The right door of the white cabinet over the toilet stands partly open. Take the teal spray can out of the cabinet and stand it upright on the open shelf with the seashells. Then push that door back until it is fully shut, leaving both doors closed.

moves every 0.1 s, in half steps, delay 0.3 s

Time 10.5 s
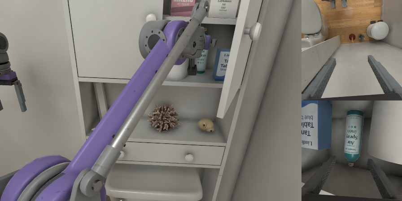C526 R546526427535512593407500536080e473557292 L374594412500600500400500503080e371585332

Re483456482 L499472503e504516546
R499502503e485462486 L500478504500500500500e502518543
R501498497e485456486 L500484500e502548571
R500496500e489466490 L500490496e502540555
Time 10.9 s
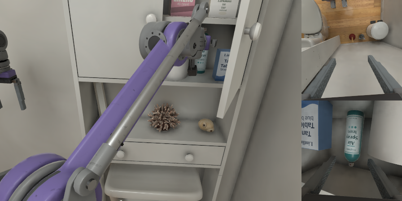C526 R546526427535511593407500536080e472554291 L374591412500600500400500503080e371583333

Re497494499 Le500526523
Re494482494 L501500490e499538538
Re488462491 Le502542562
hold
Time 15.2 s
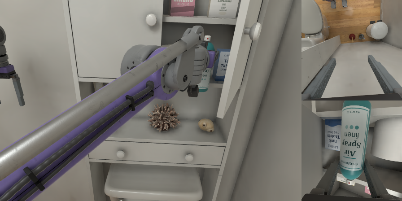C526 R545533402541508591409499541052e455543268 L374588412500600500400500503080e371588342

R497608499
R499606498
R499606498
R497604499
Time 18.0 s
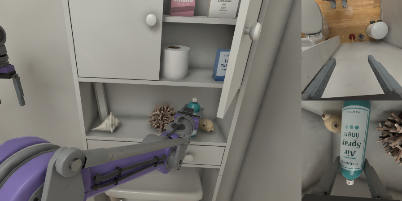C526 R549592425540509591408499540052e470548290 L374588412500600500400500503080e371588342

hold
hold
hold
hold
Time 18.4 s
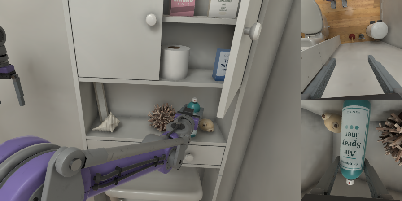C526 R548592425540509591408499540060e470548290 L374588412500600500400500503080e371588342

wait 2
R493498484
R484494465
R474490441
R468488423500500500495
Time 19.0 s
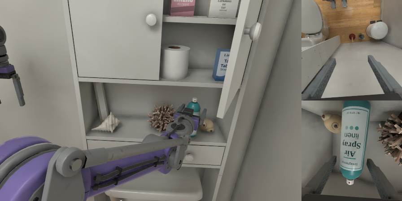C526 R548592425540509591408499540076e470548290 L374588412500600500400500503080e371588342

R474486413
R488482409500498500480
R512474407
R534468408500496500482
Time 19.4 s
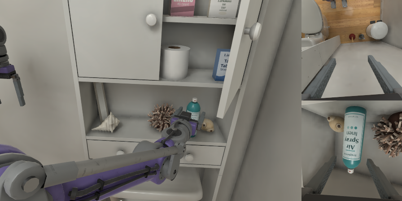C526 R544590414540509591408499540076e464544280 L374588412500600500400500503080e371588342

R544468409500496500500
R545468408502496499485
R543466407502494499500
R543466407500494500486
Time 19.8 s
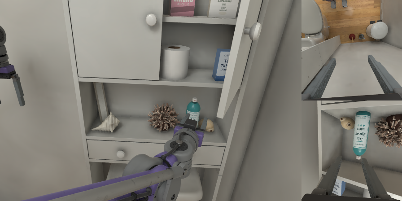C526 R545585394538509592408499538043e454543268 L374588412500600500400500503080e371588342

R541460413500492500500
R537452417500490500493
R530436429500482500500
R519424442500474500500
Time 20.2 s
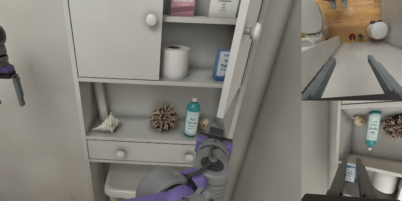C526 R555578374534509593406499535015e448543265 L374588412500600500400500503080e371588342

R508414458500468500500
R498410473500466500494
R484418489502468499500
R471432499503472501500
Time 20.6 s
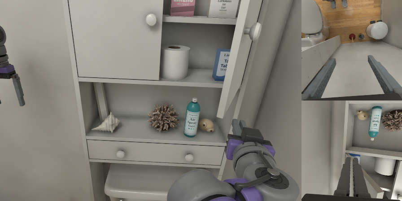C526 R561564358522509597402499522006e449543269 L374588412500600500400500503080e371588342

R461458509501482502500
R456484519
R448498531502500499500
R443500536502504499500
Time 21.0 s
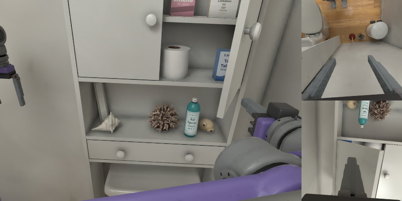C526 R558547354499509600400499499000e456543271 L374588412500600500400500503080e371588342

R443500541500504500500
R446500546500504500500
R450500548500506500500
R452500552
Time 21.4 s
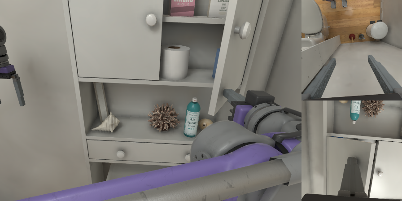C526 R548545360498509600400499498000e449543269 L374588412500600500400500503080e371588342

R454500555500504500500
R459500557500506500500
R463500559
R467500562500504500500
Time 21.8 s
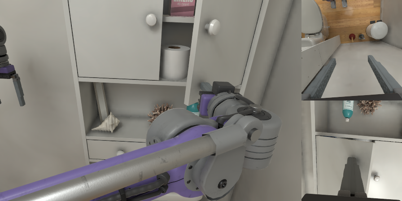C526 R536545370501509600400499501000e441544264 L374588412500600500400500503080e371588342

R472500566500504500500
R475500568500506500500
R480500568500506500500
R483500566500504500500
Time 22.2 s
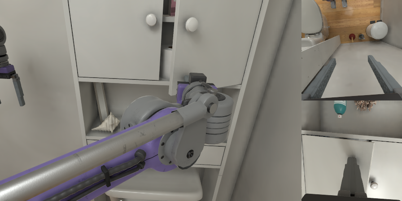C526 R528545383505509599400499505000e441544260 L374588412500600500400500503080e371588342

R490500557500504500500
R495500547
R498500536500502500500
R499500529
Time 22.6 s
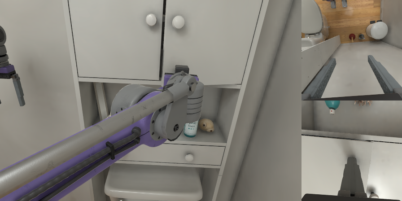C526 R523545398508509599400499509000e447543260 L374588412500600500400500503080e371588342

R499500522500502500500
R500500516
R501500509
R500500504
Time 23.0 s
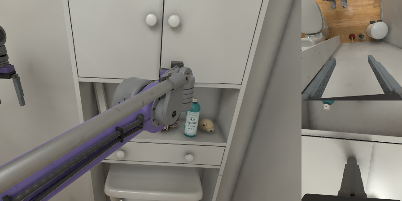C526 R522545406510509599401499510000e451543263 L374588412500600500400500503080e371588342

hold
hold
R503498486500500500512
R509496469500500500540
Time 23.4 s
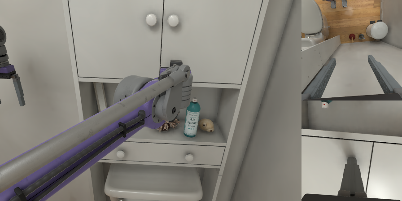C526 R523545409511509599401499511000e452543265 L374588412500600500400500503080e371588342

R519494447
R525494429500500500540
R527494424500500500536
R526494426500500500533
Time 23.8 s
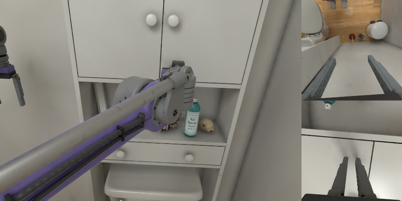C526 R524545404511509599401499511025e451543263 L374588412500600500400500503080e371588342

R522494443
R514496461
R508500482
R503500493
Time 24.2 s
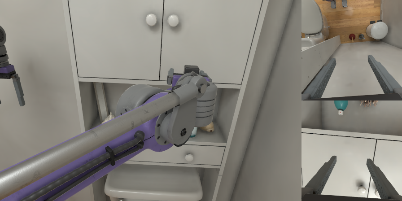C526 R530543388511509599401499511080e444544260 L374588412500600500400500503080e371588342

hold
hold
hold
hold
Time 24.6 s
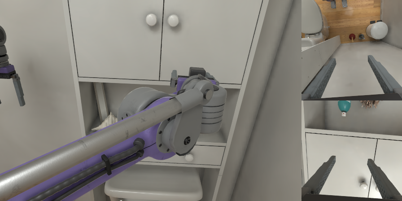C526 R531543385511509599401499511080e442544260 L374588412500600500400500503080e371588342

hold
hold
hold
hold
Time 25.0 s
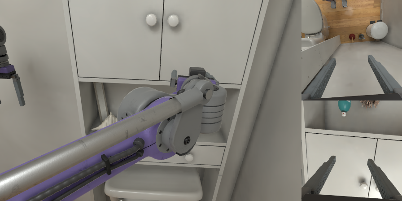C526 R531543385511509599401499511080e442544260 L374588412500600500400500503080e371588342

hold
hold
hold
hold
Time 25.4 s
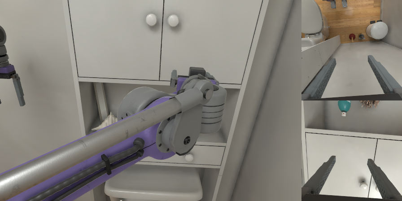C526 R531543385511509599401499511080e442544260 L374588412500600500400500503080e371588342

done
